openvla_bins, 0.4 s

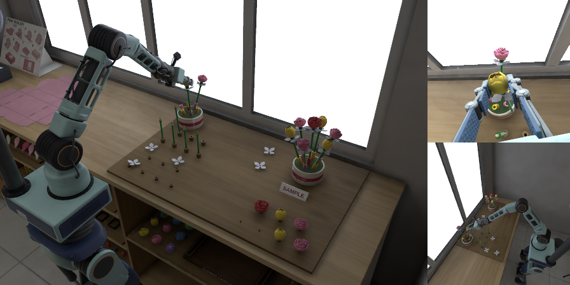R -128 -276 1844, 33 6 94, 93 15 -34, 34. Base. Camera 1152, -3 -80 -60

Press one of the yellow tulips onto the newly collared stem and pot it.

119 81 169 111 135 127 53 128 128 128
